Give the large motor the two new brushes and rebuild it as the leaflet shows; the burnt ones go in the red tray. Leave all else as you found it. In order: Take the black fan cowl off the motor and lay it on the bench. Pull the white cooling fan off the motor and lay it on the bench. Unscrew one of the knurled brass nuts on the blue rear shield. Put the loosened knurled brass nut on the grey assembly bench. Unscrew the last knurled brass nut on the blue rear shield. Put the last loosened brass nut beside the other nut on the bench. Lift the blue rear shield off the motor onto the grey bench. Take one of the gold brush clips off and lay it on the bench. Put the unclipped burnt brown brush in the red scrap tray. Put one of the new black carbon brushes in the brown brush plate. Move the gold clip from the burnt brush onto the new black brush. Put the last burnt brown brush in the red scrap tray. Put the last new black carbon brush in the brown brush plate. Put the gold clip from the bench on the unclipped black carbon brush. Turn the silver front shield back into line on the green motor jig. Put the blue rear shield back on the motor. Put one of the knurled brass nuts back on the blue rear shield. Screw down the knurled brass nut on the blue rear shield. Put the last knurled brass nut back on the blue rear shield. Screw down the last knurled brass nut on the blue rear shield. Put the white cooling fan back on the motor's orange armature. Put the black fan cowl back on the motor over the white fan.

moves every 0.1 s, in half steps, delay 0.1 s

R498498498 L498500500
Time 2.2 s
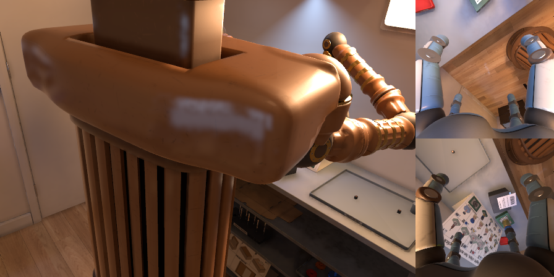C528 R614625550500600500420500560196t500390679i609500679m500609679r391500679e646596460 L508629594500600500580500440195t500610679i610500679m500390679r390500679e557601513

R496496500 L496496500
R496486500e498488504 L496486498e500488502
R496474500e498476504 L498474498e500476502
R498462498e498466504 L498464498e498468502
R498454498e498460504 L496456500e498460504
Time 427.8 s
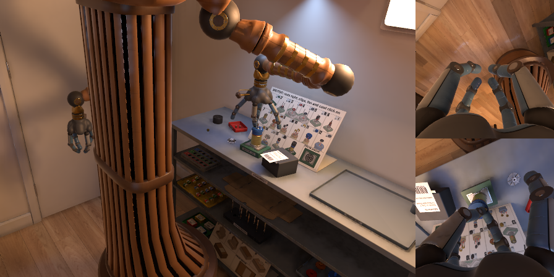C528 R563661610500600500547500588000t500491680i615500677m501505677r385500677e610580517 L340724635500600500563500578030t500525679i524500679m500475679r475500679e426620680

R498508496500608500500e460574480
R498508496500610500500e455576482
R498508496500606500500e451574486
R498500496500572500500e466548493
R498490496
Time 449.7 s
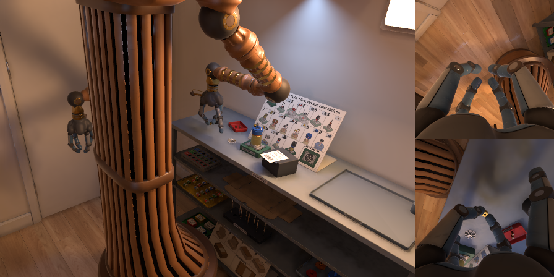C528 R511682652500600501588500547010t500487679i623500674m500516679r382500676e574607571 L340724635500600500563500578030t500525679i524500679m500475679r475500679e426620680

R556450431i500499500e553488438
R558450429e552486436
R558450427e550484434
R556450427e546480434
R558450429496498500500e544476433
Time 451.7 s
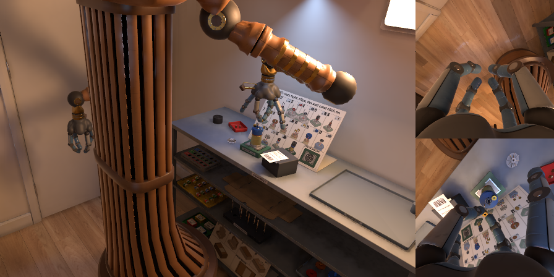C528 R569653603500600500571501570010t500487679i622499675m500516679r384500677e609582507 L340724635500600500563500578030t500525679i524500679m500475679r475500679e426620680

hold
hold
hold
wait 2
R500512496
R503526494
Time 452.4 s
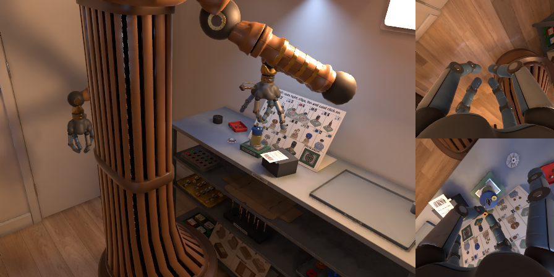C528 R569653603500600500571500570010t500486679i622500675m501515679r384500677e609582507 L340724635500600500563500578030t500525679i524500679m500475679r475500679e426620680

R503530494
R500526496
R498516498
R498504498
hold
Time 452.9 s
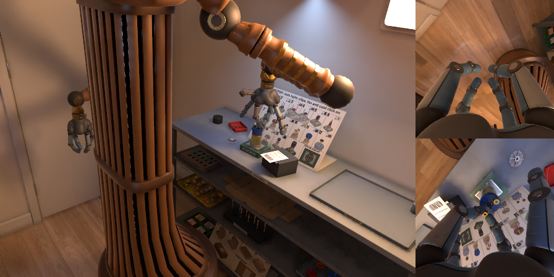C528 R569660603500600500572501570010t500486679i622500675m501515679r384500677e607585506 L340724635500600500563500578030t500525679i524500679m500475679r475500679e426620680

hold
R500500498
R500502496
R500502498
hold
R498500500
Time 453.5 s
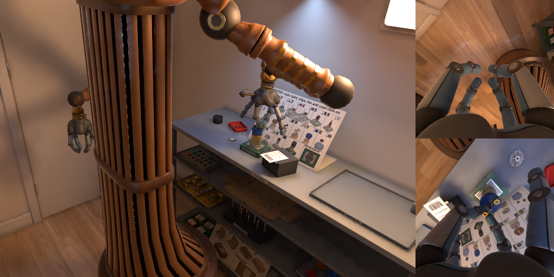C528 R570660603500600500571500570010t500486679i622500675m501515679r384500677e607585506 L340724635500600500563500578030t500525679i524500679m500475679r475500679e426620680

hold
R498500496
hold
R498502496
R500504498
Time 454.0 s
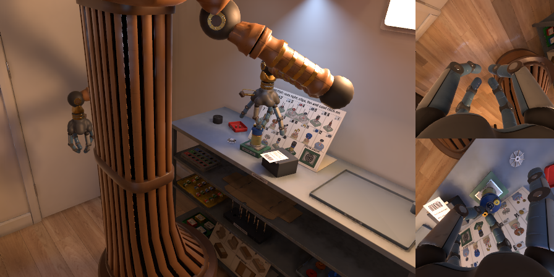C528 R569661603500600500572500570010t500486679i622500675m501515679r384500677e607585506 L340724635500600500563500578030t500525679i524500679m500475679r475500679e426620680

R500504498
R500504498
R500504498e502496502
hold
R498500498
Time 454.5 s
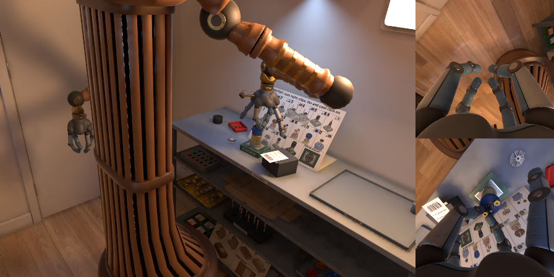C528 R569662603500600500572500570010t500486679i622500675m501515679r384500677e607585506 L340724635500600500563500578030t500525679i524500679m500475679r475500679e426620680

hold
hold
Rt500505498m500491495
Rt500502499m500497498
Rt500499500m500501500
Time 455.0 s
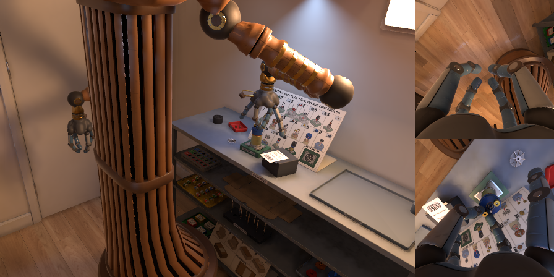C528 R569662603500600500572500570010t500486679i622500675m500515679r384500677e607585506 L340724635500600500563500578030t500525679i524500679m500475679r475500679e426620680

Rm500501500
Rt500498500m500502500
Rt500498500m500502500
Rt500494500i504500497m500505500r495500497
Ri513500492r484500491
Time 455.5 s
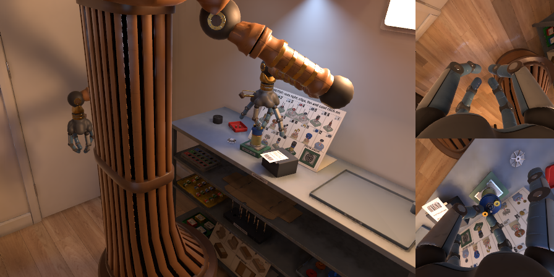C528 R569662603500600500572500570016t500483679i622500675m500519679r384500677e607585506 L340724635500600500563500578030t500525679i524500679m500475679r475500679e426620680

Ri514500491m500503500r483500490
Ri513500491r480500487
Ri511500491r485500490
R500492498r489500492
R500486498
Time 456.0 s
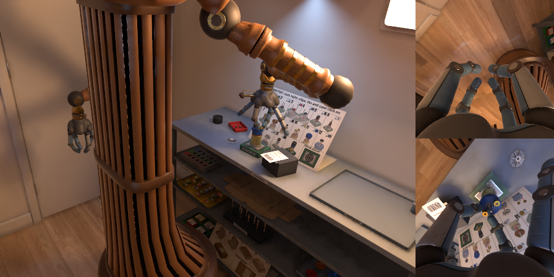C528 R569662603500600500572500570024t500478679i641500662m500522679r357500660e607585506 L340724635500600500563500578030t500525679i524500679m500475679r475500679e426620680

R500484498i503500497
R498484498r497500497
hold
R500496498i504500497
hold
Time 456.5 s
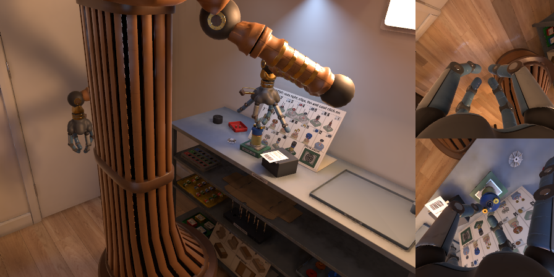C528 R569659603500600500572500570024t500478679i643500660m500522679r357500660e608584506 L340724635500600500563500578030t500525679i524500679m500475679r475500679e426620680

Ri502500498
hold
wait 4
R498500498500454500500t500503500m500497500r497500497
R498500498500410500500t500506500m500494500e529442519
R500498498502398500500
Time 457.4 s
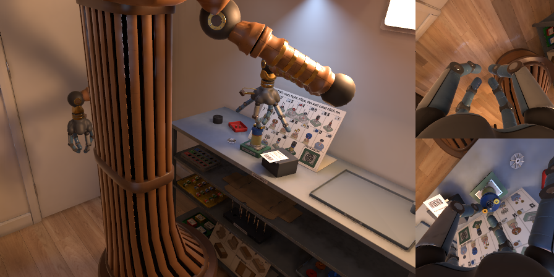C528 R569659603500600500561501579023t500479679i646500658m500522679r357500660e609582507 L340724635500600500563500578030t500525679i524500679m500475679r475500679e426620680

R500498498500404500500t500506499m500494499r497500497
R500500498500438500500t500506499m500494499e515460515
Rt500505500m500494500
R498498496500498502500t500504500m500495500
R498500496t500505500m500495500
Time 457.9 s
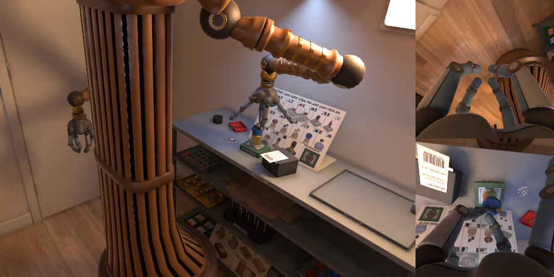C528 R570659603500600500498500600005t500489679i646500658m500513679r358500661e614569511 L340724635500600500563500578030t500525679i524500679m500475679r475500679e426619680

R500508498t500503500
R500518498500506500500t500503498i498500501m500494497r497500497
R500514498500540500500t500507496i493500506m500489494r501500500
R500508496500580500500t500509495i492500506m500487492r505500504
R498508496500598500500i492500506r507500505e474564480
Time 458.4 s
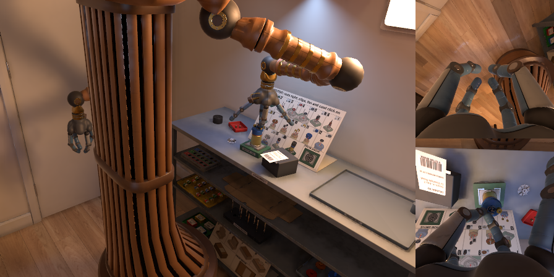C528 R569660603499600500511500599000t500492678i643500660m501508679r360500663e613573510 L340724635500600500563500578030t500525679i524500679m500475679r475500679e426619680

R498508496500602498500i492500506r505500504e469566483
R498508496500606500500i492500505r503500502e463570483
R498508496500608500500i492500505e459574482
R498508496500608500500i492500505r501500500e455574486
R498508496500606500500i492500505r503500502
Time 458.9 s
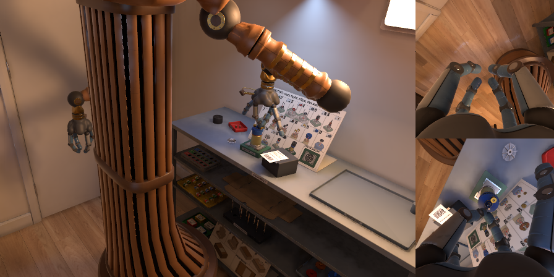C528 R570660603500600500588500547000t500494678i630500669m502508679r370500670e604590504 L340724635500600500563500578030t500525679i524500679m500475679r475500679e426620680

R498500496498576500500i492500505r505500503
R498490496i491500504r505500503
R498488498500474500500i493500503
R498492498500424500500i495500502m499487493r503500501e540444507
R498496498500398500500r503500501e549426512
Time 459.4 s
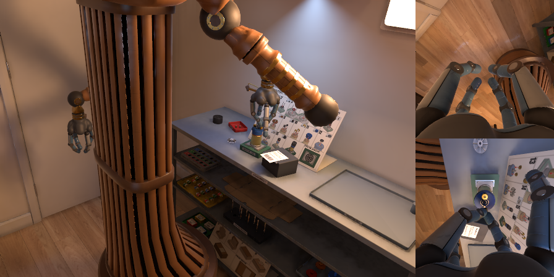C528 R569659603500600500600500504000t500494678i617500676m501508679r375500673e598600503 L340724635500600500563500578030t500525679i524500679m500475679r475500679e426620680

R500498498500394500500r503500501
R500498498500396500500r505500502e539432517
R500498496500396502500r505500502
R498498498500398502500r505500502e533432517
R500498498500400502500
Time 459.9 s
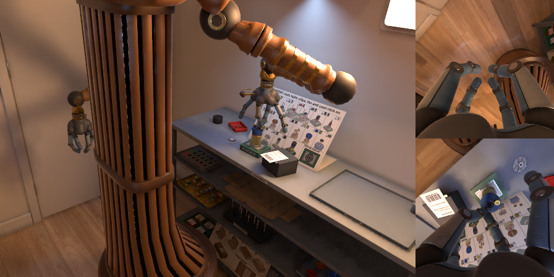C528 R569659603500600500551500586000t500493678i616500677m501508679r382500676e610580507 L340724635500600500563500578030t500525679i524500679m500475679r475500679e426620680

R500504498500422502500
R500514498502464502500
R500516498502516500500
R501512494500566500500e483542487
R500508496500594500500t500507496i501500500m499490494r499500500
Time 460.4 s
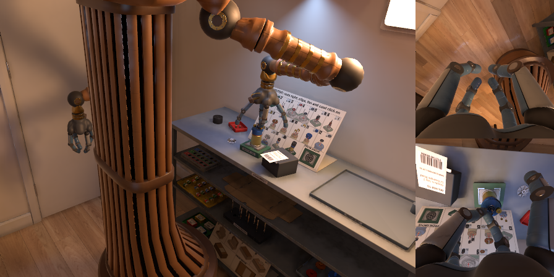C528 R569660603500600500505500600000t500493678i616500677m501508679r384500677e613573510 L340724635500600500563500578030t500525679i524500679m500475679r475500679e426620680

R500508496500604500500m499488493
R498508496500606500500t500508496e464574481
R498510496498608500500r501500500e461572485
R498510496498608500500i499500500e455574486
R498510496500610500500e449578488
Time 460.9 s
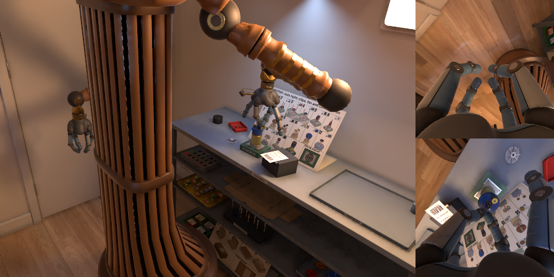C528 R570660603500600500584500555000t500494678i617500677m501508679r384500677e605590505 L340724635500600500563500578030t500525679i524500679m500475679r475500679e426620680

R498506496500592500500e457562492
R496496496500550500500e486520501
R496488496500500500500
R498490496500444500500e535450511
R500494498500406500500e547428514
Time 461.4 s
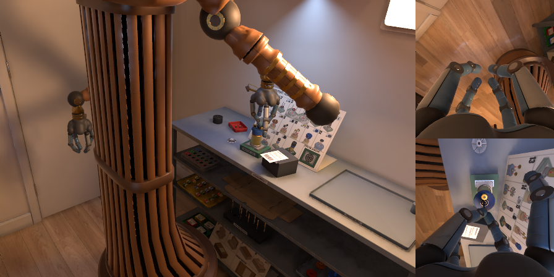C528 R569659603500600500600500500000t500494679i616500677m501508679r384500677e598599503 L340724635500600500563500578030t500525679i524500679m500475679r475500679e426620680

R500498498500394500500t500508495m499487492
R500498498500394500500e539430517
R500498496500396500500
R500498498500398502500
R500498498500400502500e526436522
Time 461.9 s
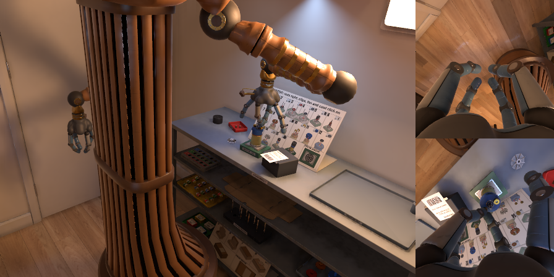C528 R569659603501600500558500582000t500494678i616500677m501508679r384500677e610580507 L340724635500600500563500578030t500525679i524500679m500475679r475500679e426620680

R500500498500410502500
R498510498500446500500e514460519
R500518498500492500500e505486510
R500512498500546500500t500507496m499488493e492522497
R500508496500586500500t500508496m499487493e482552480
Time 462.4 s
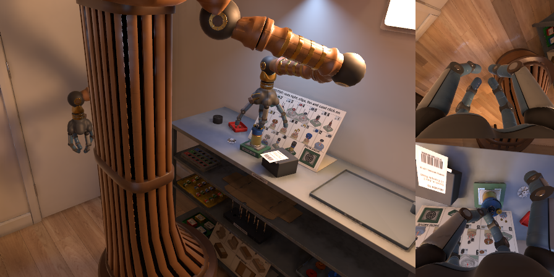C528 R569660603500600500501500600000t500493678i616500677m501508679r384500677e615568512 L340724635500600500563500578030t500525679i524500679m500475679r475500679e426620680

R500508496500602500500e474568478
R500510496500606500500e470572475
R498510496500608500500t500508495e466572477
R498510496500608500500e462574479
R498510496500608500500e455578482
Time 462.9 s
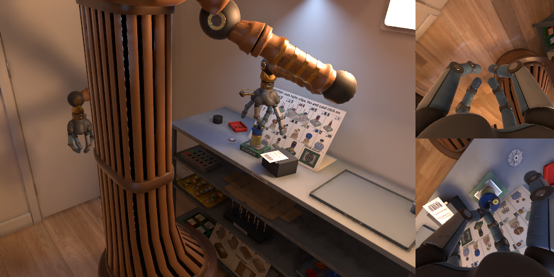C528 R570660603500600500579500561000t500494679i616500677m501508679r384500677e608583506 L340724635500600500563500578030t500525679i524500679m500475679r475500679e426619680

R498508496500604500500e455576486
R496500496500570500500e470548493
R496490496
R498490496
Rt500507496m499488493
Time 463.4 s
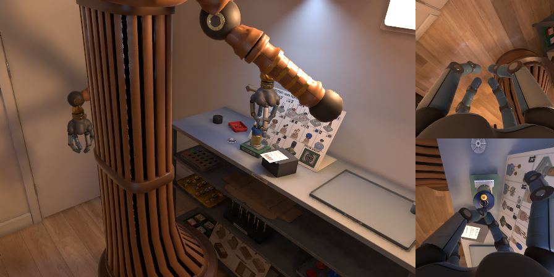C528 R570660603500600500600500495000t500494678i616500677m501508679r384500677e600597503 L340724635500600500563500578030t500525679i524500679m500475679r475500679e426620680

Rt500508495m499487492
hold
R500498498500496500500
R500498498500460500500
R500498498500418500500
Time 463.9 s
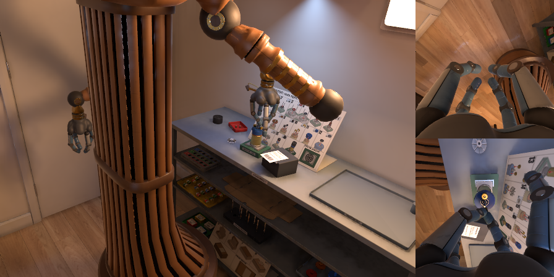C528 R569659603500600500600500500000t500493678i616500677m501508679r384500677e600596504 L340724635500600500563500578030t500525679i524500679m500475679r475500679e426620680

R500498498500400500500e541430516
R498498498500398500500
R500500496500398502500
R500500496500398502500e531434519
R500498498500398500500
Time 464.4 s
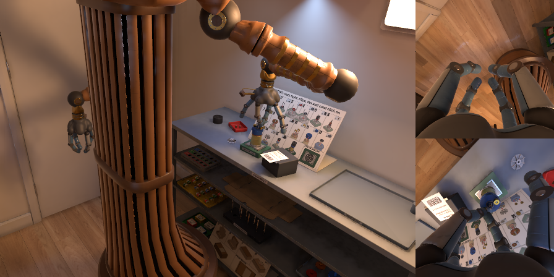C528 R569659603500600500558500582000t500493678i616500677m501508679r384500677e610580507 L340724635500600500563500578030t500525679i524500679m500475679r475500679e426620680

R498498498500398500500
R498504498500426502500e515458517
R500514498500468502500
R500516498500522500500
R501512494500570500500t500506497i502500500m499493496r498500499
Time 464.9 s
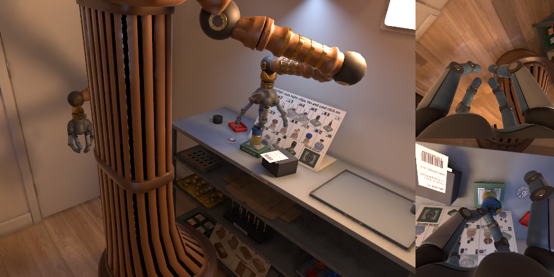C528 R569660603500600500500500600000t500492679i616500677m501506678r384500677e615567512 L340724635500600500563500578030t500525679i524500679m500475679r475500679e426620680

R501512494500596500500i506500497r494500497e474566476
R501512494500604500500t500507496i506500497m499491495r493500497e472568480
R501512494498606500500t500508496i503500498m499490495r496500498e467572481
R499512494498608502500t500509495i499500500m499489494r501500501e462576481
R499512494500610502500i497500502r504500502e455578482
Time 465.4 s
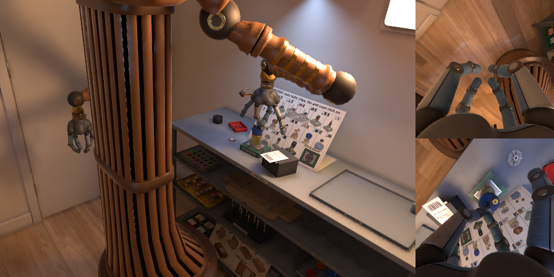C528 R570660603500600501579500562000t500492679i621500674m501507678r378500674e609582507 L340724635500600500563500578030t500525679i524500679m500475679r475500679e426620680

R497512494498610500500i496500502r504500502e453578486
R497506494498590500500r504500502e460564493
R496496496500546500500t500506497i499500501m498492496r501500501
R496492496500492500500i505500498m498493496r496500498
R500492496500440500500i507500497m499491495r493500496
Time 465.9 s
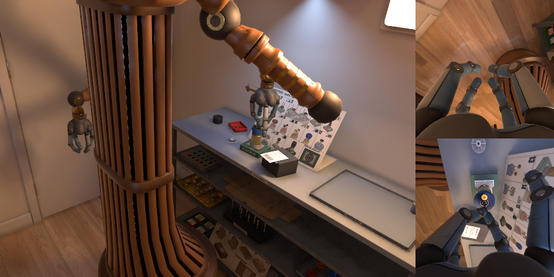C528 R569659603500600501600500497000t500493679i618500676m501508679r382500676e600598503 L340724635500600500563500578030t500525679i524500679m500475679r475500679e426620680

R500496498500406500500t500507496i505500497m499490494e541432514
R500498498498394500500t500508495i501500499m499489493r499500499
R500498498500394502500t500509495i497500501m499488493r503500502
R500498498500396502500i495500502m499487493r505500503e533434517
R500498498500398500500i495500503r505500503
